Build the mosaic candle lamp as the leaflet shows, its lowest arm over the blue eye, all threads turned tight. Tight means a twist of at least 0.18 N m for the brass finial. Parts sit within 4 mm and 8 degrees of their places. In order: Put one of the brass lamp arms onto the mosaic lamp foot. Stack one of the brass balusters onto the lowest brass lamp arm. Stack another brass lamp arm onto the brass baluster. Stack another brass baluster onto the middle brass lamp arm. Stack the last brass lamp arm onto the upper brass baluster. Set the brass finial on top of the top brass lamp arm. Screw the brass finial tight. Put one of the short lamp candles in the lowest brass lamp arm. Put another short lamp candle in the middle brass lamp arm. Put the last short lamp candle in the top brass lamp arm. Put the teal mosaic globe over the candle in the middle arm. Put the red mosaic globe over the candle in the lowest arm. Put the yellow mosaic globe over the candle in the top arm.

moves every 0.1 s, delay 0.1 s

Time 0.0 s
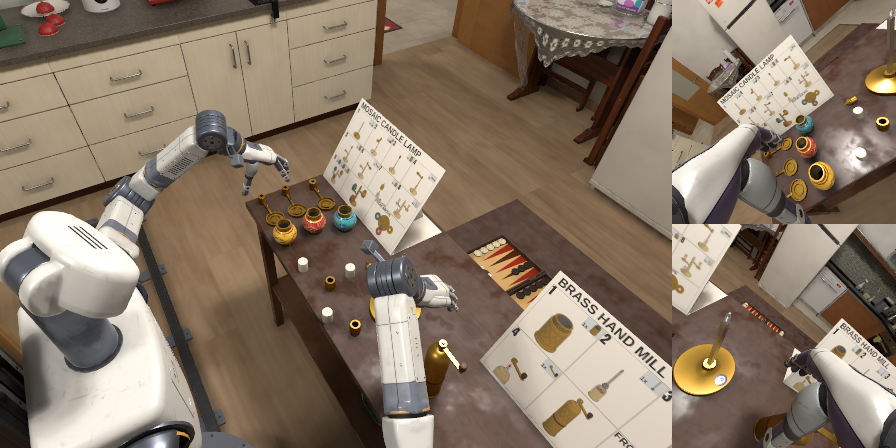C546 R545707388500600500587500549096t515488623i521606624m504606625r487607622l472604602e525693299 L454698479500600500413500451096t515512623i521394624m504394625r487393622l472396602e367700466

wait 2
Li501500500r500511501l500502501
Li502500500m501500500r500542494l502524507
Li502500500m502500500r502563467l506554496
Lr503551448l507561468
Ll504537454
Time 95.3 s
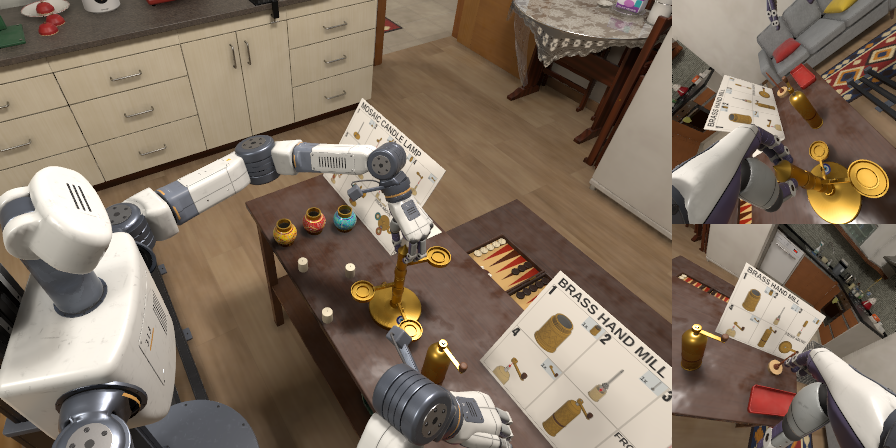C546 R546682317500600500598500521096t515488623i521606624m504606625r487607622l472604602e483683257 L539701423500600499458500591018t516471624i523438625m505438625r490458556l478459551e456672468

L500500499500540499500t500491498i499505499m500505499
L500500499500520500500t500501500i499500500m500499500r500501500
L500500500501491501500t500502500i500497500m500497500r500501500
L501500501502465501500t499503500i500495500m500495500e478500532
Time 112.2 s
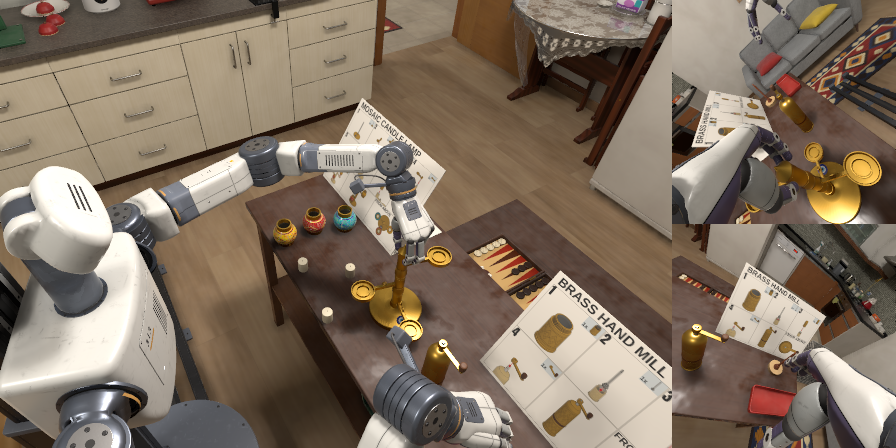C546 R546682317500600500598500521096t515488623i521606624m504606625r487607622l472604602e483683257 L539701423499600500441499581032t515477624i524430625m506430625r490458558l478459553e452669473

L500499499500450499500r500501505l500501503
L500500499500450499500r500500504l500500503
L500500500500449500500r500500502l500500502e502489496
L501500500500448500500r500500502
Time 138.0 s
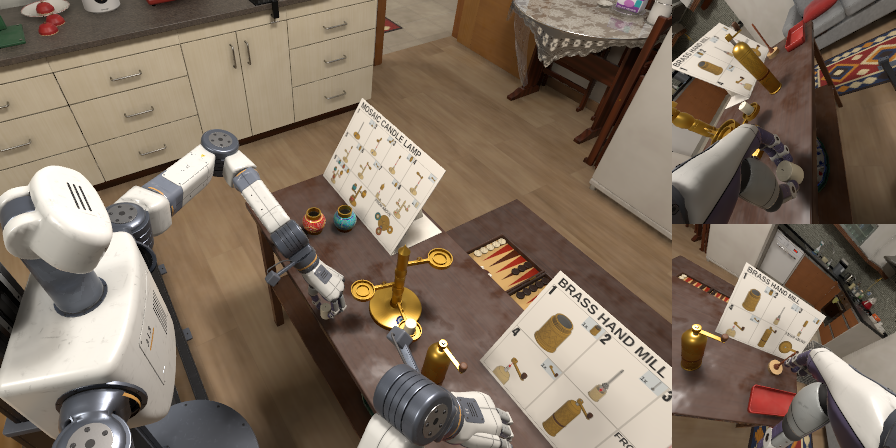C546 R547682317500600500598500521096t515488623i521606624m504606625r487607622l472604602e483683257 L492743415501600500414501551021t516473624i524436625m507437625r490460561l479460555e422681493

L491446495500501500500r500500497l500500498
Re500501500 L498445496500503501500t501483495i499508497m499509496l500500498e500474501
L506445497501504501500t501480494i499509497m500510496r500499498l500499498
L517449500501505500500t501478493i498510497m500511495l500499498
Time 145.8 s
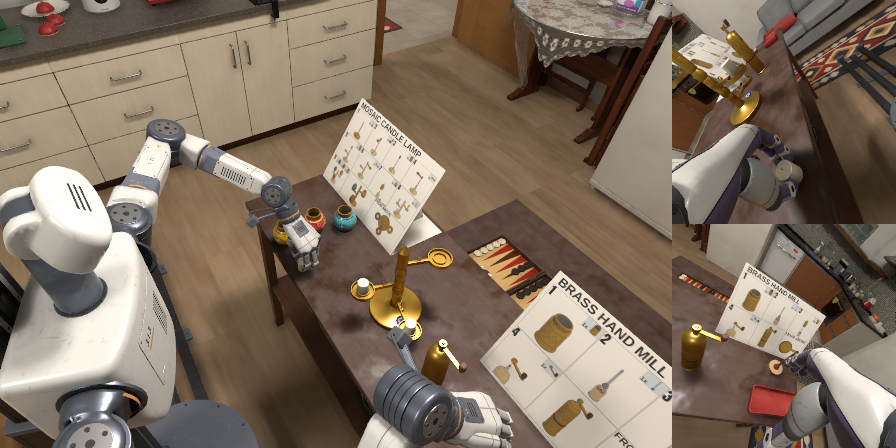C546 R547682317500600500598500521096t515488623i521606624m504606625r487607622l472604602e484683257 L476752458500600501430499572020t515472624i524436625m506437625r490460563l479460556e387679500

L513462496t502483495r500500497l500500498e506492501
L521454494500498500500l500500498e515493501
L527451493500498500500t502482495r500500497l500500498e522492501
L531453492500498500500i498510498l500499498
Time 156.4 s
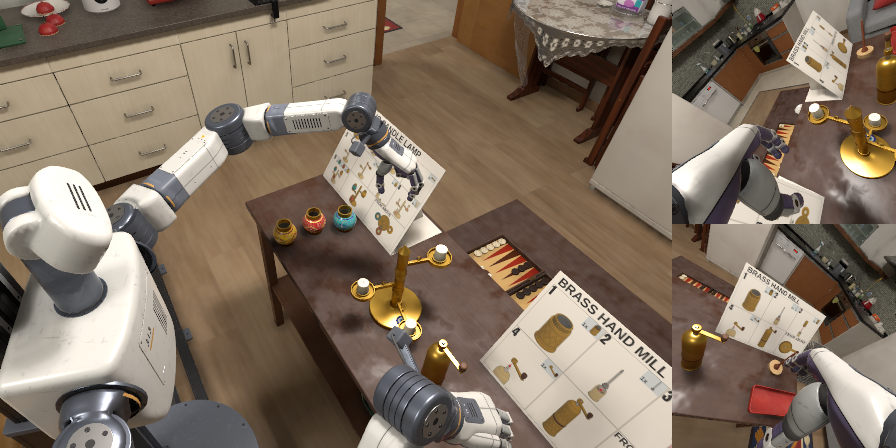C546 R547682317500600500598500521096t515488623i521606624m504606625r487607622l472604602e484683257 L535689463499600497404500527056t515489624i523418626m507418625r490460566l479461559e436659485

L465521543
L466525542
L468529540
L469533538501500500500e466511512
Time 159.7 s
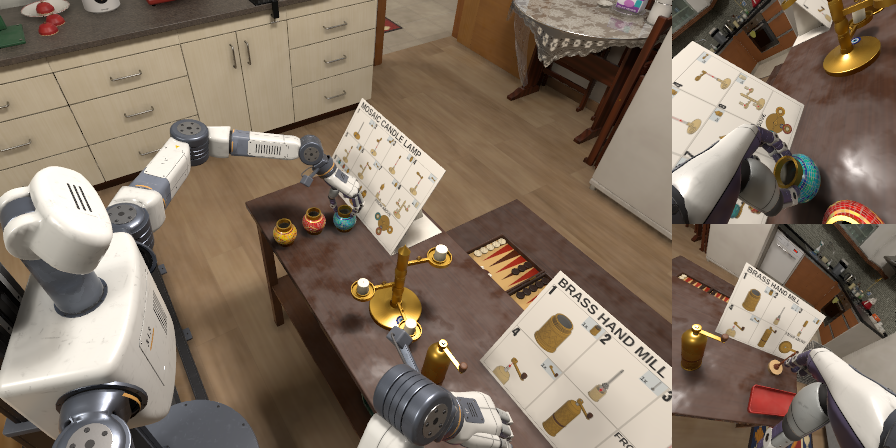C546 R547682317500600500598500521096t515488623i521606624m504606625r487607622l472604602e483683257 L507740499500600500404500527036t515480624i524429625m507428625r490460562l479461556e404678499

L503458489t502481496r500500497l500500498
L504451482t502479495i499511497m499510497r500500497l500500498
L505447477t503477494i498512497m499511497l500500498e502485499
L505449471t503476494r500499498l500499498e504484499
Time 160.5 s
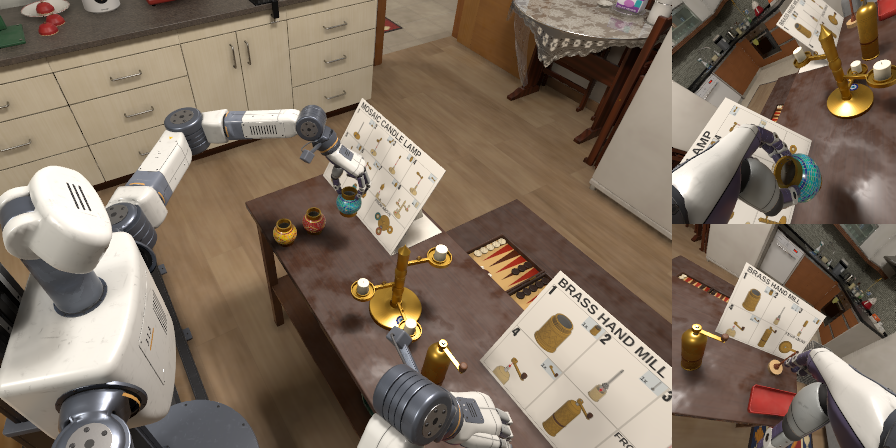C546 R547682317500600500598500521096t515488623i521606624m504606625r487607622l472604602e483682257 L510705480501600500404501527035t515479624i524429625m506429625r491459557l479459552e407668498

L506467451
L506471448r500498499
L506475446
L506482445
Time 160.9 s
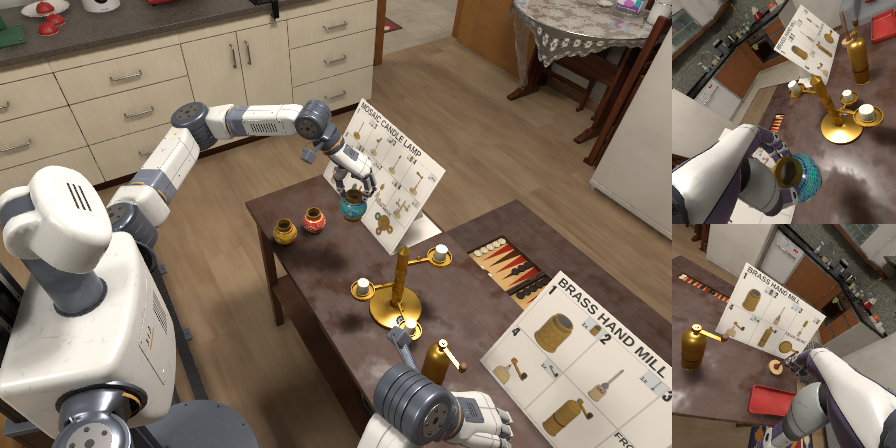C546 R547682317500600500598500521096t515488623i521606624m504606625r487607622l472604602e483682257 L512693460500600500404500527035t515479624i524429625m506429625r490458556l478459551e415663495

L506487443e525485489
L506496442
L506504442
L506514444
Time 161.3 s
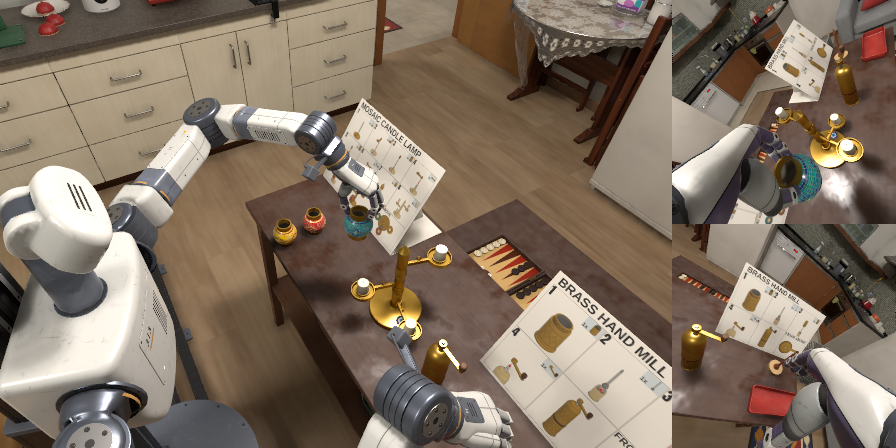C546 R547682317500600500598500521096t515488623i521606624m504606625r487607622l472604602e483683257 L514689438500600500404500527035t515479624i524429625m506429625r490457556l478459551e426659490

L506522448500500499500
L504526458e523501487
L503525473
L501519486
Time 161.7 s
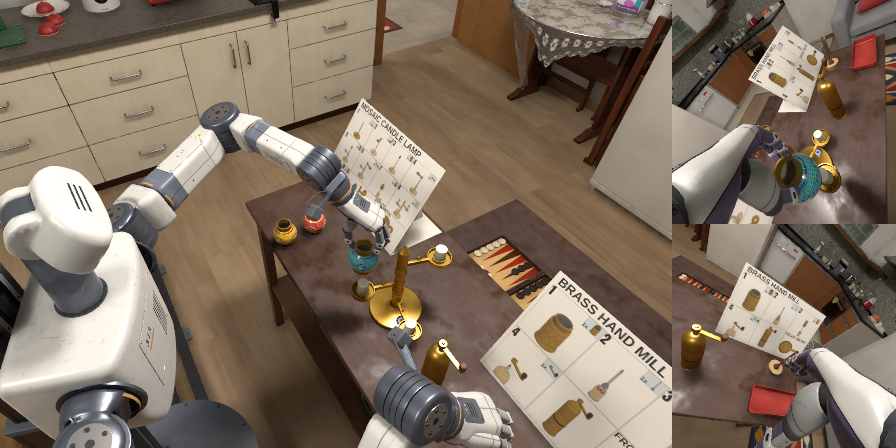C546 R547682316500600500598500521096t515488623i521606624m504606625r487607622l472604602e483683257 L516697419501600501404501526035t515479624i524429625m506429625r490457556l478459551e435659485

L500510495
hold
hold
hold
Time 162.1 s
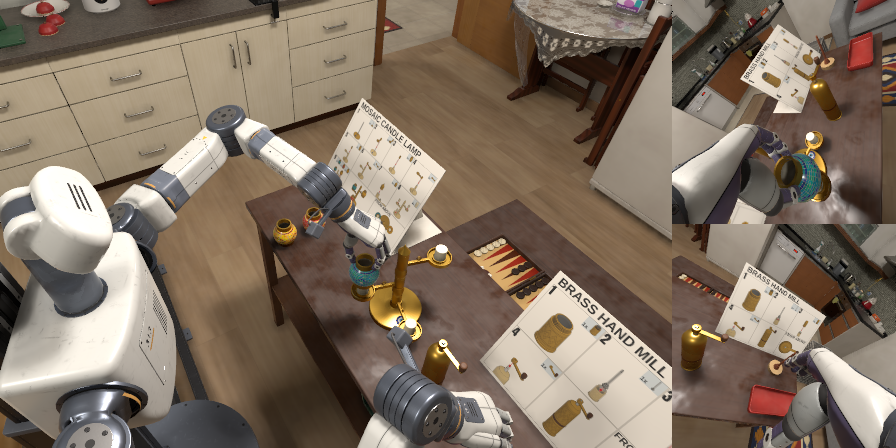C546 R547682317500600500598500521096t515488623i521606624m504606625r487607622l472604602e483683257 L516701417501600500404501526035t515479624i524429625m506429625r490457556l478459551e436660485

L500503500502501499500
L499508500504501498500
L499514500504500498500
L499516500
L500517500
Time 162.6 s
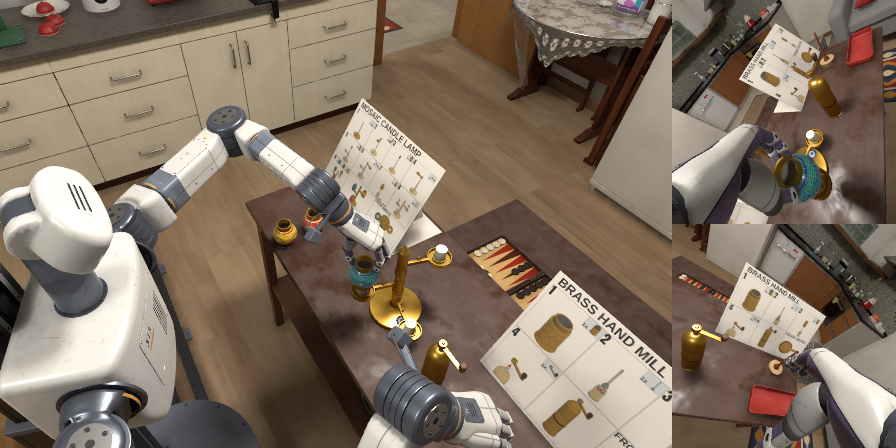C546 R547682317500600500598500521096t515488623i521606624m504606625r487607622l472604602e483683257 L516705417503600504404502527035t515479624i524429625m506429625r490457556l478459551e437662485

L500516500
L500513500
L500510500
L500507500
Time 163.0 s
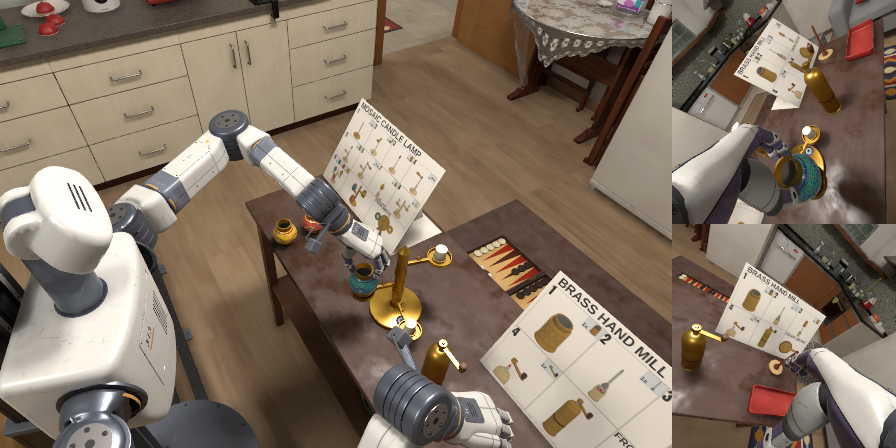C546 R547682317500600500598500521096t515488623i521606624m504606625r487607622l472604602e483683257 L516711417503600504404502527035t515479624i524429625m506429625r490457556l478459551e437664485

L500507500
hold
hold
hold
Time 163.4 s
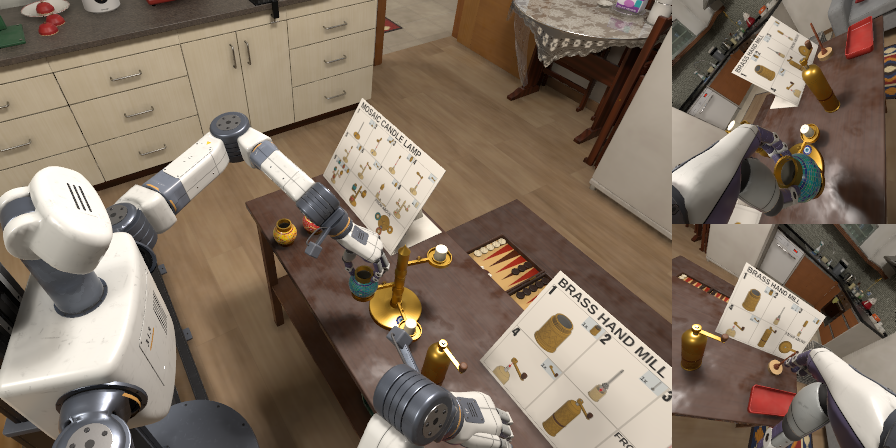C546 R547682317500600500598500521096t515488623i521606624m504606625r487607622l472604602e483683257 L516713417504600504404502527035t515479624i524429625m506429625r490457556l478459551e437665485

Lt500488498i499506499m500506499
Lt500499500i500500501m500501500
Lt500502500i500498500m500498500
Lt500504500i500496500m500496500
Lt500510500i500489499m500489500r500501502l500501501
L500501500r500503503l501503503
Lt500505500r500502506l500502505
Li500498500r500501504
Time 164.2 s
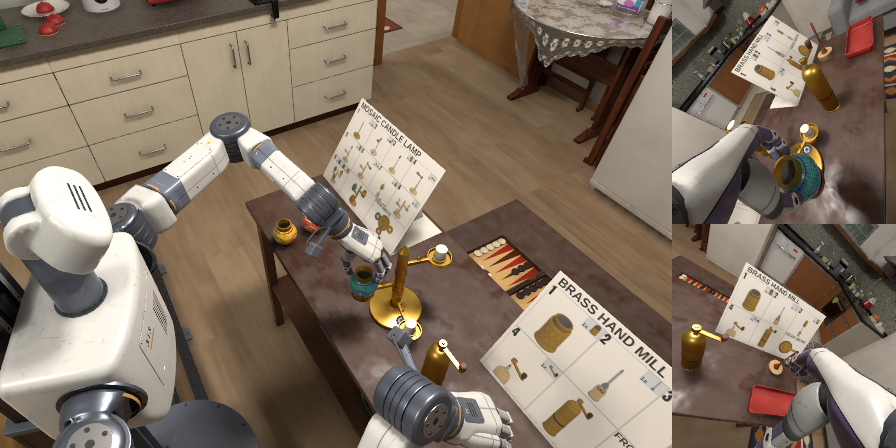C546 R547682317500600500598500521096t515488623i521606624m504606625r487607622l472604602e483683257 L516713417503600504404502527057t515490624i524418625m506418625r490459558l479461553e437665485

Lt500499500l500500502
Lr500500502l500499503
Li500501500
Lr500500502
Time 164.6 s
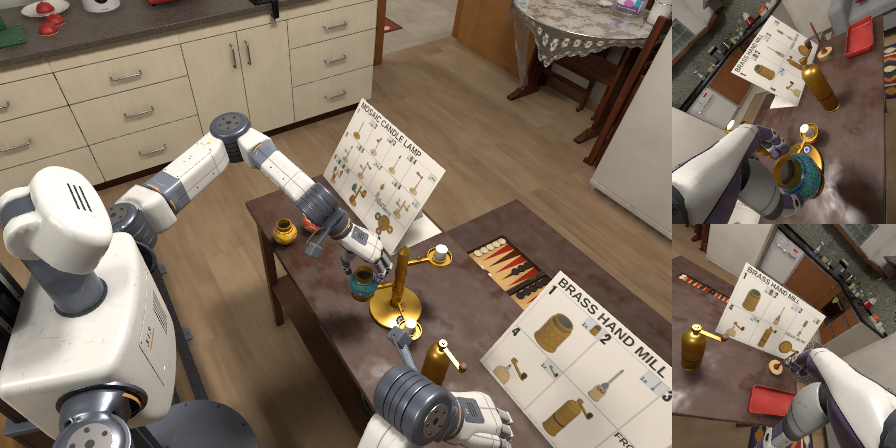C546 R547682317500600500598500521096t515488623i521606624m504606625r487607622l472604602e483683257 L516713417503600504404502527057t515489624i524417625m506417625r490460563l478460558e437665485

L500494501m501500500r500500502l501500501
L499484502r500500502e498491500
L497473507r500500502e493485502
L493466514l500501501
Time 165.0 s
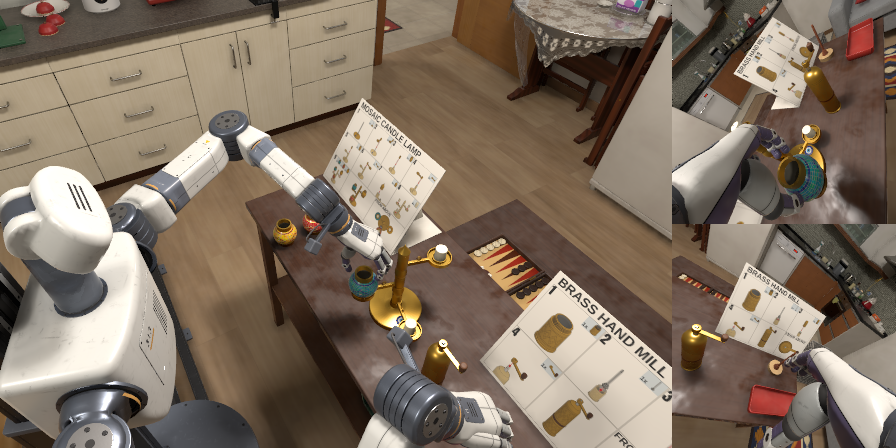C546 R547682317500600500598500521096t515488623i521606624m504606625r487607622l472604602e483683257 L516709417503600504404502527057t515489624i524418625m507417625r490460565l479460559e436664485

L489465526499500501500
L485466537
L481472548498500502500
L478481552
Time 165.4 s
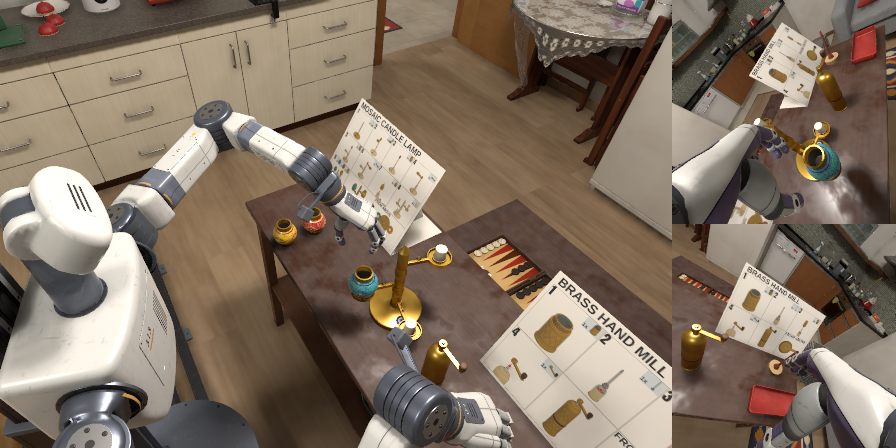C546 R547682316500600500598500521096t515488623i521606624m504606625r487607622l472604602e483683257 L511696428503600503404502527057t515489624i524418625m507417625r490460566l478461560e428660489

L477489555
L477497556e455510515
L476503557e455510512
L477508555e457511509
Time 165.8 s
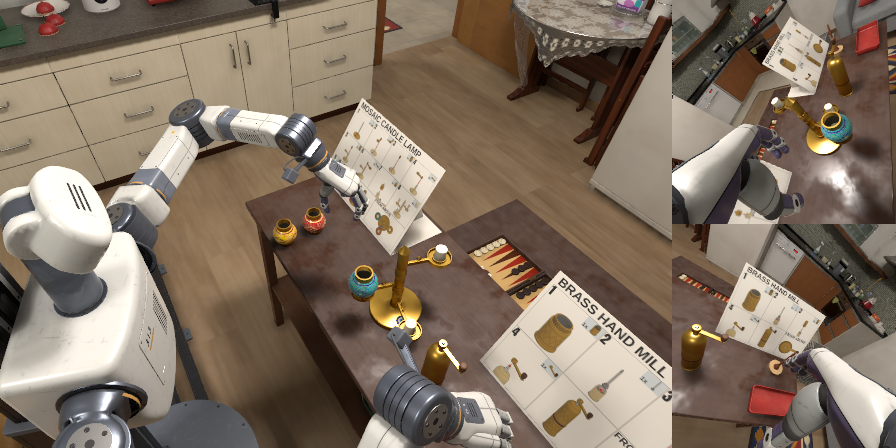C546 R547682317500600500598500521096t515488623i521606624m504606625r487607622l472604602e483683257 L502692450502600502404501527057t515489624i524418625m507417625r490460566l478461560e411663496

L477513555
L478518553
L478524551499500501500
L479529549
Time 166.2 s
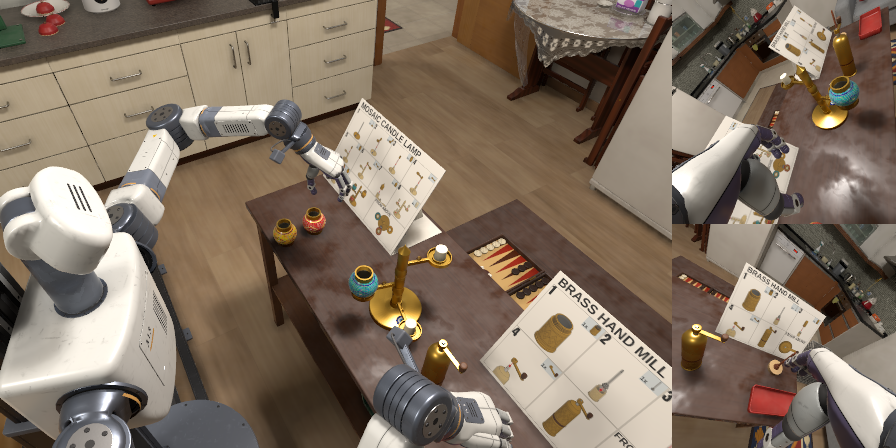C546 R547682317500600500598500521096t515488623i521606624m504606625r487607622l472604602e483683257 L492699474502600502404501527057t515489624i524418625m507417625r490460566l478461560e391669500

L481535545
L483540542500500501500
L485544536
L489544529499500501500
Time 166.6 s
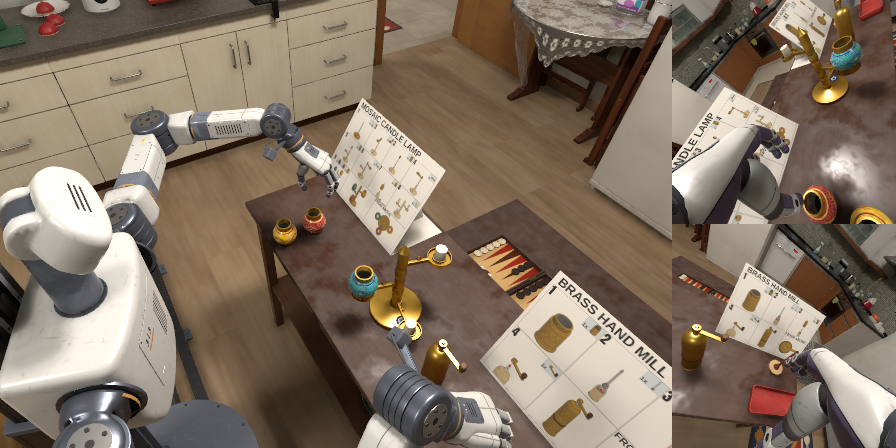C546 R547682317500600500598500521096t515488623i521606624m504606625r487607622l472604602e483683257 L485714491500600501404500527057t515489624i524418625m507417625r490460566l478461560e381673499

L492540520
L495534511
L498524504
hold
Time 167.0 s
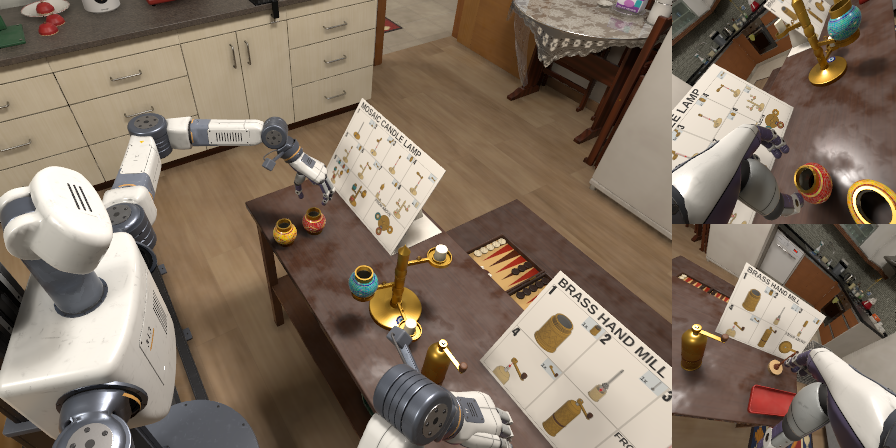C546 R547682317500600500598500521096t515488623i521606624m504606625r487607622l472604602e483683257 L483728496499600500404499527057t515489624i524418625m507417625r490460566l478461560e379675499

L501502500
hold
hold
L500509499
L500518499
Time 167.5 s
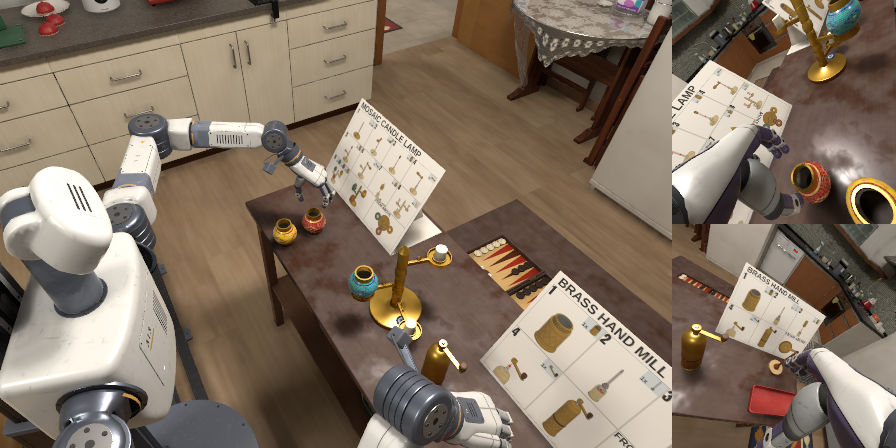C546 R547682317500600500598500521096t515488623i521606624m504606625r487607622l472604602e483683257 L483730496500600500404500527057t515489624i524418625m507417625r490460566l478461560e380675499

L499524499
L499523500t500495500i500505500m500505500
L499521500500499499500
L500517500t500495500i500505500m500505500
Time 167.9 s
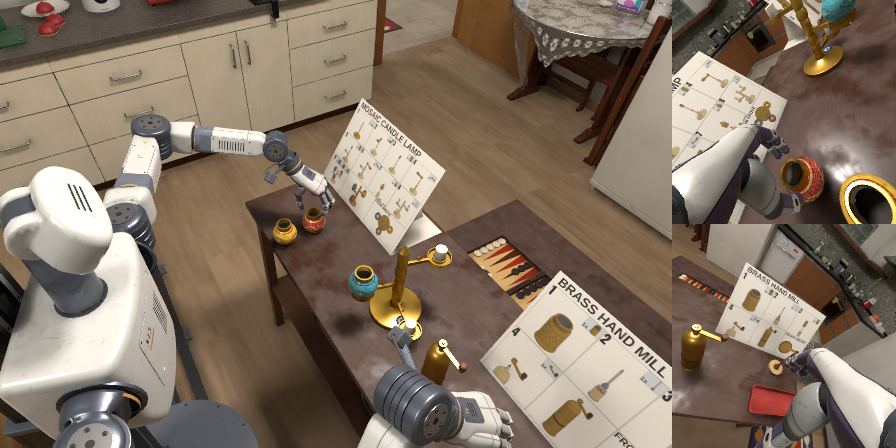C546 R547682317500600500598500521096t515488623i521606624m504606625r487607622l472604602e483683257 L483739496500600500404500527050t515486625i524421625m507421625r490460566l478461560e380675499

L500511500t500496500i500505500m500505500
Lt500496500i500505500m500505500
L500501500t500496500i500505500m500505500
Lt500496500i500505500m500505500
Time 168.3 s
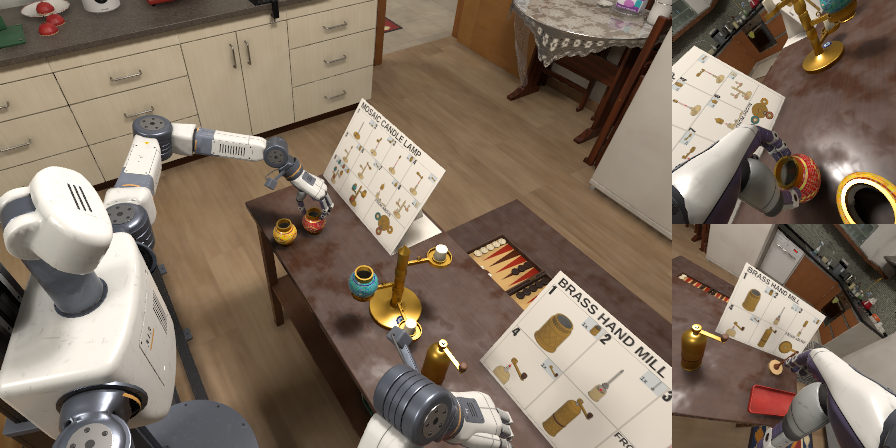C546 R547682317500600500598500521096t515488623i521606624m504606625r487607622l472604602e483683257 L483741496501600500404500526041t515482625i524426625m507426625r490460566l478461560e381676499

Lt500501500i500505500m500505500
L500500500t500496499i500502499m500502499
Lt501486497i499505499m499505498r500500498l501499498
Lt502476495i499508498m499508497r500500497
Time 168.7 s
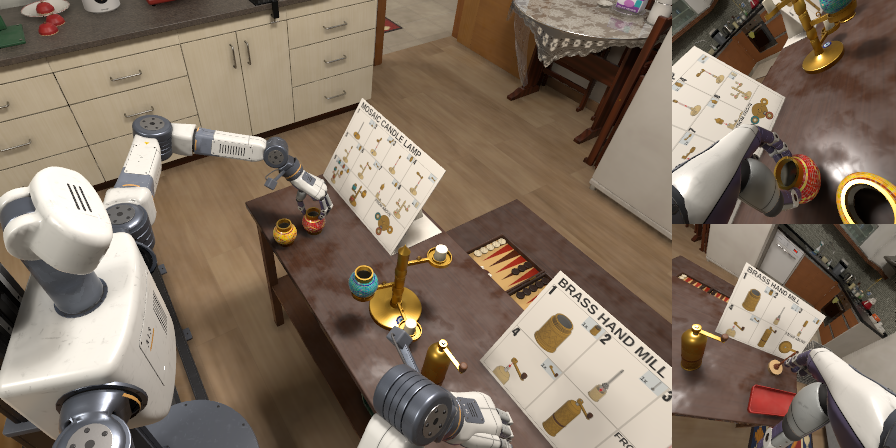C546 R547682317500600500598500521096t515488623i521606624m504606625r487607622l472604602e483683257 L483741496501600500404500526038t515482624i524429625m507429625r490460566l478461560e381676499

Lt502475494i499510498m499510497l501500497
L501494499i499512497m500512496r500500497l500500497
L501485497i498513497r500500497
L505474489t501484497i499509499m500509498r500500497l500500498
